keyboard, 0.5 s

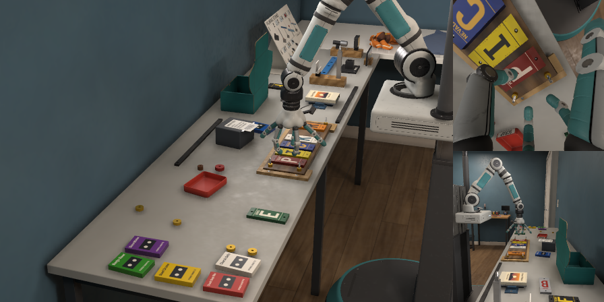R 215 985 2169, 0 100 1, -34 1 -94, 70, tips 0 -43 147, 112 -37 130, 25 34 146, -25 35 147, -112 -36 130. Base. Camera 1078, 0 42 91, 100 1 0

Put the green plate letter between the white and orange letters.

> a39 r1 s133 index 1 0 -1
